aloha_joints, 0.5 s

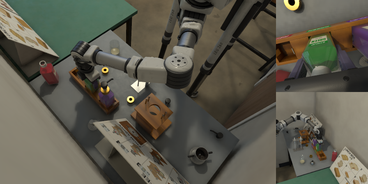R joints -31 103 100 104 80 77 -70, 705 -172 91, 1 0 -100, 3 100 0, 56. Torso joints 630. Base. Camera 908 269 899, -36 -27 -89, -69 72 6
[-0.538, 1.797, 1.744, 1.823, 1.395, 1.351, -1.220, 0.51, 0.630, 0.000, 0.000, 0.000]

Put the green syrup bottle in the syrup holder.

[-0.542, 1.810, 1.734, 1.833, 1.380, 1.360, -1.225, 0.42, 0.630, 0.000, 0.000, 0.000]
